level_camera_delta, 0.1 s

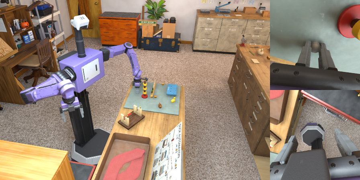R -372 797 899, 0 100 0, -91 0 -40, 94. L 14 1104 1609, 0 100 0, -1 0 -100, 23. Base. Camera 1130, 0 56 83, 100 1 0

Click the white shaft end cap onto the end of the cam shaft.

R500500500 L500491500500500500478
